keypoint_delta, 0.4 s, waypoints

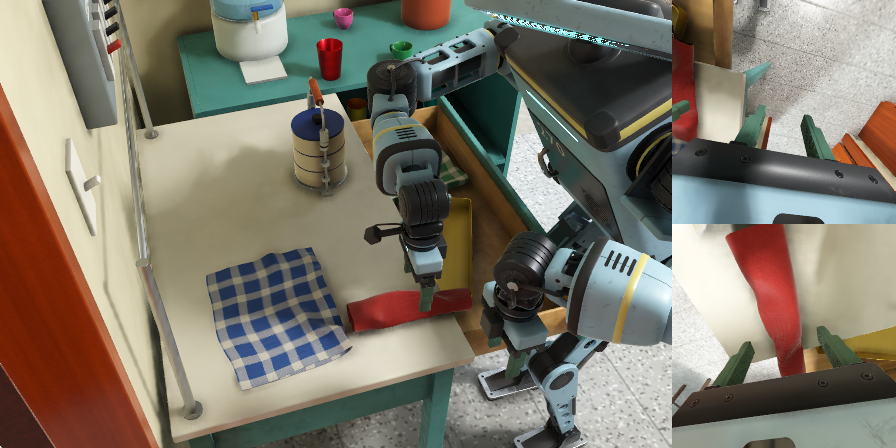R 122 949 823, 0 100 0, -20 0 98, 88. L 236 883 618, 0 100 0, 29 0 -96, 50. Base. Camera 1145, -2 69 72, 100 3 0

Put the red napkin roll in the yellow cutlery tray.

R496553498500499499500500499
